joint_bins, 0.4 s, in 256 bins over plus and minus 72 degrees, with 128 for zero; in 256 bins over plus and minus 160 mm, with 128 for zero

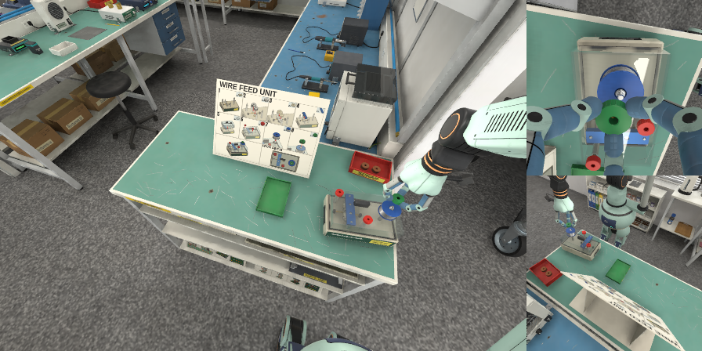R joints 5 15 111 2 46 -166, 435 -39 1003, 1 1 -100, -93 36 -1, 26, tips 0 -21 146, 17 10 146, -19 10 146. Torso joints 284. Base. Camera 40 232 1525, 55 18 -82, 31 -95 0

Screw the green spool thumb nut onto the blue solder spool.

129 128 130 128 127 126 19 128 128 128 128 128 128 128 128 128 128 128 128 128
